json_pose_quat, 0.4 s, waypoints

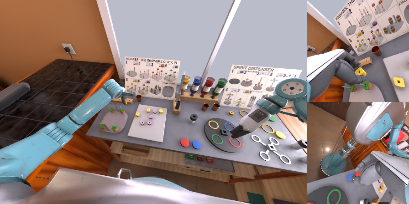R 347 -313 202, 0 0 -100, -59 81 0, 10, tips 15 29 124, 16 65 125, 6 44 74. L 527 265 121, 0 -1 -100, -93 -37 0, 19, tips 14 -26 125, 21 -62 126, 4 -59 125. Base. Head 9 49. Camera 111 12 621, 65 10 -75, 15 -99 0
{"right": {"position": [0.347, -0.313, 0.202], "rotation": [0.000, -0.310, 0.951, 0.000], "gripper": 0.010, "thumb": [0.015, 0.029, 0.124], "index": [0.016, 0.065, 0.125], "middle": [0.006, 0.044, 0.074]}, "left": {"position": [0.527, 0.265, 0.121], "rotation": [0.003, 0.826, -0.563, 0.001], "gripper": 0.019, "thumb": [0.014, -0.026, 0.125], "index": [0.021, -0.062, 0.126], "middle": [0.004, -0.059, 0.125]}, "base": [0.000, 0.000, 0.000], "head": [0.149, 0.849]}

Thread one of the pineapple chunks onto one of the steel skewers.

{"right": {"rotation": [0.000, -0.310, 0.951, -0.001], "thumb": [0.014, 0.029, 0.125], "index": [0.015, 0.065, 0.126], "middle": [0.006, 0.044, 0.075]}, "left": {"position": [0.508, 0.346, 0.124], "rotation": [0.002, 0.810, -0.587, 0.002], "gripper": 0.005, "thumb": [0.016, -0.041, 0.121], "index": [0.020, -0.051, 0.123], "middle": [0.004, -0.055, 0.124]}, "base": [-0.001, 0.000, 0.001], "head": [0.151, 0.850]}
